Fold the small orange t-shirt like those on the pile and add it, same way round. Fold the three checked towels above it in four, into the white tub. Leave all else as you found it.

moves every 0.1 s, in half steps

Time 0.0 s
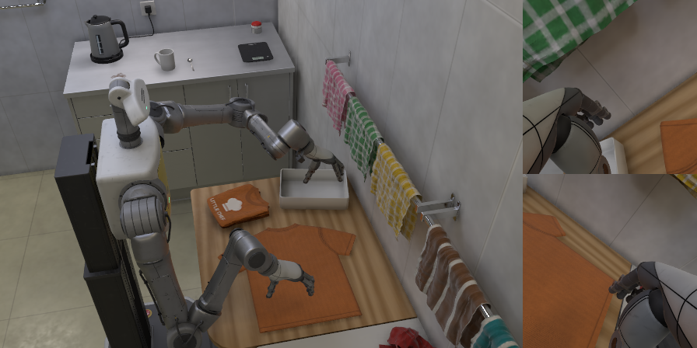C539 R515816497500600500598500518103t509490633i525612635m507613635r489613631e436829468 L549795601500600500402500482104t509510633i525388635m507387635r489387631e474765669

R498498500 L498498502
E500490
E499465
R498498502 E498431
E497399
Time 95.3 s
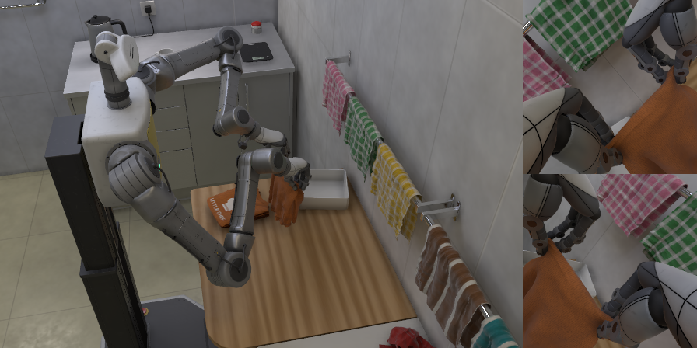C539 R523782581515599508569484570001t517540635i526557637m510557637r489551631e469785493 L508781612515598508402516491004t517461634i519440635m507441636r489448631e461704688

R489494504498500498500t505538482 Lt504466484 B458531500
Rt505538482 Lt504466484 B452536500
Rt505538482 Lt504466484 B450537500
Rt505538482 Lt504466484 B450538500
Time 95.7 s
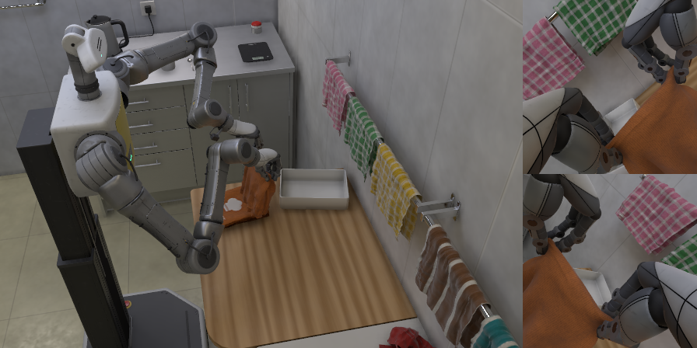C539 R499781593516598507569483570001t517540635i526557637m510557637r489551631e448785503 L484780625516598508402517491004t517461634i519440635m507441636r489448631e439703698

Rt505538482 Lt504466484 B454535500
Rt505538482 Lt504466484 B460530501
Rt505538482 Lt504466484 B468524501
Rt505538482 Lt504466484 B478516500
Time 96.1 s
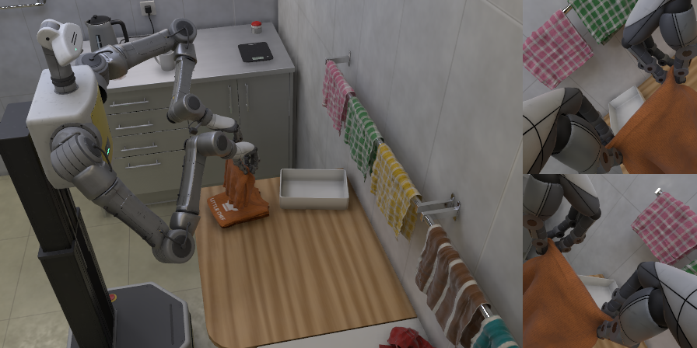C539 R481781602516598507569483571001t517540635i526557637m510557637r489551631e429785513 L466781634516598508402517491004t517461634i519440635m507441636r489448631e420704708

Rt505538482 Lt504466484 B490508500
Rt505538482 L505502495t504466484
Rt505538482 Lt504466484
Rt505538482 Lt504466484
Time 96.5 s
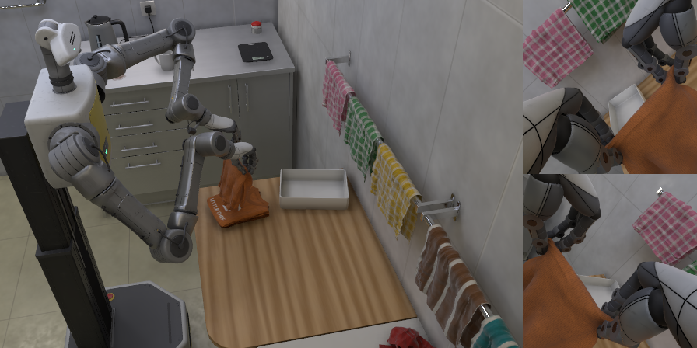C539 R481782602516598507569484570001t517540635i526557637m510557637r489551631e426785514 L466781634515599508402516491004t517461634i519440635m507441636r489448631e417704709

Rt505538482 Lt504466484
Rt505538482 Lt504466484
Rt505538482 Lt504466484
Rt505538482 Lt504466484
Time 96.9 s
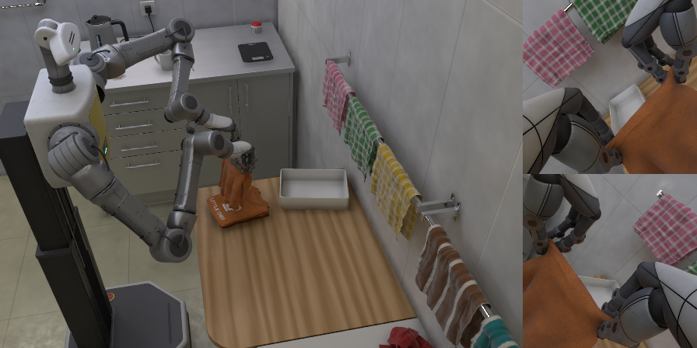C539 R480781603516598507569483571001t517540635i526557637m510557637r489551631e426785515 L465781635516598508402517491004t517461634i519440635m507441636r489448631e417704710

Rt505538482 Lt504466484
Rt505538482 Lt504466484
Rt505538482 Lt504466484
R496498499t505538482 Lt504466484
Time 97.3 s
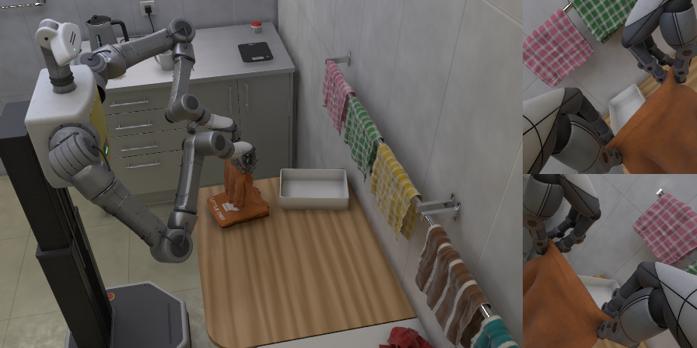C539 R480781603516598507569483570001t517540635i526557637m510557637r489551631e426785515 L466781634516598508402516491004t517461634i519440635m507441636r489448631e417704710

Rt505538482 Lt504466484
R498498498t505538482 Lt504466484
Rt505538482 L498498498t504466484
Rt505538482 Lt504466484
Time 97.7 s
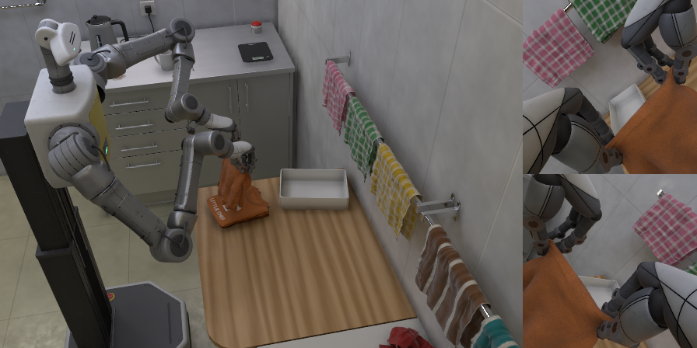C539 R480781603516598507569483570001t517540635i526557637m510557637r489551631e426785515 L465781634516598508402516491004t517461634i519440635m507441636r489448631e417704710

Rt505538482 Lt504466484
Rt505538482 Lt504466484
Rt505538482 Lt504466484
Rt505538482 Lt504466484
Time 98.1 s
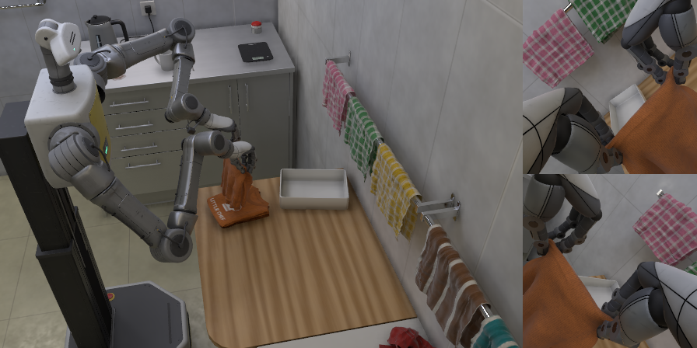C539 R480781603516598507569483570001t517540635i526557637m510557637r489551631e426785515 L465781634516598508402516491004t517461634i519440635m507441636r489448631e417704710

Rt505538482 Lt504466484
Rt505538482 Lt504466484
Rt505538482 Lt504466484
Rt505538482 Lt504466484
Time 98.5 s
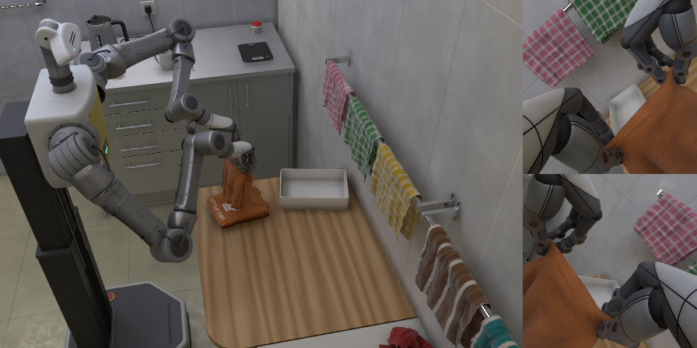C539 R480781603516598507569483570001t517540635i526557637m510557637r489551631e426785515 L466781634516598508402516491004t517461634i519440635m507441636r489448631e417704710

Rt505538482 Lt504466484
Rt505538482 Lt504466484
Rt505538482 Lt504466484
Rt505538482 Lt504466484
